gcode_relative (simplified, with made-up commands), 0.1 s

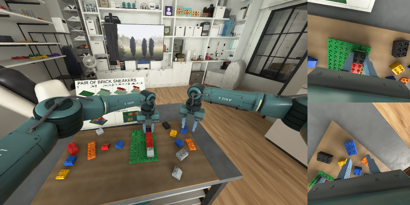R 495 -261 73, -1 0 -100, -59 -81 1, 44. L 538 -50 39, 0 0 -100, -5 -100 0, 30. Base. Camera 117 -13 463, 86 -13 -50, -15 -99 0

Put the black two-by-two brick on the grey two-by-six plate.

T1 G91 G1 X-0.2 Y0.0 Z-0.4
T2 G91 G1 X0.0 Y0.0 Z4.5 A0.0 B0.0 C0.0 S44.5
